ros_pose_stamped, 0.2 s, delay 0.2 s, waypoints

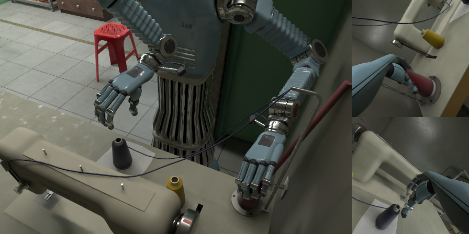R 434 -13 197, 22 -9 -97, 95 -21 24, 83, tips 16 40 127, 25 139 128, 6 139 127, -11 140 123, -28 143 106. L 417 387 79, 32 26 -91, -92 30 -24, 49, tips 16 -57 128, 25 -123 128, 6 -122 128, -11 -116 122, -28 -120 106. Camera 861 355 701, -67 -31 -68, -43 90 1
right_pose: {position: {x: 0.4338, y: -0.0133, z: 0.1974}, orientation: {x: 0.775, y: 0.621, z: 0.060, w: 0.105}}
right_gripper: {position: 0.0829}
right_thumb: {thumb_x: 0.0164, thumb_y: 0.0399, thumb_z: 0.1273}
right_index: {index_x: 0.0249, index_y: 0.1392, index_z: 0.1275}
right_middle: {middle_x: 0.0064, middle_y: 0.1395, middle_z: 0.1269}
right_ring: {ring_x: -0.0112, ring_y: 0.1399, ring_z: 0.1228}
right_little: {little_x: -0.0279, little_y: 0.1429, little_z: 0.1064}
left_pose: {position: {x: 0.4167, y: 0.3865, z: 0.0786}, orientation: {x: -0.591, y: 0.779, z: 0.007, w: 0.209}}
left_gripper: {position: 0.0491}
left_thumb: {thumb_x: 0.0160, thumb_y: -0.0570, thumb_z: 0.1278}
left_index: {index_x: 0.0245, index_y: -0.1230, index_z: 0.1277}
left_middle: {middle_x: 0.0062, middle_y: -0.1221, middle_z: 0.1275}
left_ring: {ring_x: -0.0111, ring_y: -0.1164, ring_z: 0.1223}
left_little: {little_x: -0.0279, little_y: -0.1197, little_z: 0.1062}

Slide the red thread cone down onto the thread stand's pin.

right_pose: {position: {x: 0.4333, y: -0.0136, z: 0.1971}, orientation: {x: 0.773, y: 0.622, z: 0.062, w: 0.106}}
right_gripper: {position: 0.0831}
right_thumb: {thumb_x: 0.0162, thumb_y: 0.0380, thumb_z: 0.1268}
right_index: {index_x: 0.0249, index_y: 0.1401, index_z: 0.1272}
right_middle: {middle_x: 0.0063, middle_y: 0.1401, middle_z: 0.1271}
right_ring: {ring_x: -0.0112, ring_y: 0.1401, ring_z: 0.1228}
right_little: {little_x: -0.0280, little_y: 0.1422, little_z: 0.1066}
left_pose: {position: {x: 0.4166, y: 0.3867, z: 0.0936}, orientation: {x: -0.592, y: 0.779, z: 0.007, w: 0.209}}
left_gripper: {position: 0.0855}
left_thumb: {thumb_x: 0.0160, thumb_y: -0.0366, thumb_z: 0.1267}
left_index: {index_x: 0.0246, index_y: -0.1396, index_z: 0.1276}
left_middle: {middle_x: 0.0063, middle_y: -0.1400, middle_z: 0.1274}
left_ring: {ring_x: -0.0111, ring_y: -0.1370, ring_z: 0.1223}
left_little: {little_x: -0.0279, little_y: -0.1421, little_z: 0.1063}
